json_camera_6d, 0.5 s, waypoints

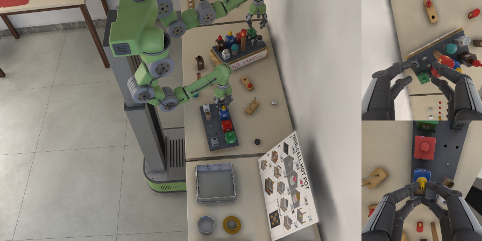R 231 -93 1847, 10 57 81, -96 28 -8, 10, tips 18 -10 146, 18 15 147, -18 4 146, -18 -7 146. L 435 -554 1949, 11 57 82, -99 -1 14, 42, tips 18 29 147, 18 -29 147, -18 -29 147, -18 29 147. Base. Camera 1612, -11 -57 -82
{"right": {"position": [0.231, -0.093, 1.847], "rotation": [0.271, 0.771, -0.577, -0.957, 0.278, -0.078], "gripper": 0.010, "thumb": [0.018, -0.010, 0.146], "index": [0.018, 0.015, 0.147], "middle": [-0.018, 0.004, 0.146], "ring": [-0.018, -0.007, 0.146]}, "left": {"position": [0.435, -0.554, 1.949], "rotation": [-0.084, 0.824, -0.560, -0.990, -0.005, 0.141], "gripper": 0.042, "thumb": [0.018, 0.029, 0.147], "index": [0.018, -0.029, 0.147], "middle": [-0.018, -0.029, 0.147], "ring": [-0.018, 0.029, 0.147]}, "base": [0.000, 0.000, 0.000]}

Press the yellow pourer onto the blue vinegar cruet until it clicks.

{"right": {"position": [0.231, -0.083, 1.861], "rotation": [0.274, 0.774, -0.570, -0.957, 0.276, -0.084], "gripper": 0.000, "thumb": [0.018, 0.004, 0.140], "index": [0.018, -0.007, 0.137], "middle": [-0.018, -0.014, 0.137], "ring": [-0.018, 0.011, 0.137]}, "left": {"position": [0.436, -0.553, 1.948], "rotation": [-0.084, 0.824, -0.561, -0.990, -0.006, 0.140], "gripper": 0.042, "thumb": [0.018, 0.029, 0.147], "index": [0.018, -0.030, 0.147], "middle": [-0.018, -0.028, 0.147], "ring": [-0.018, 0.028, 0.147]}, "base": [0.000, 0.000, 0.000]}
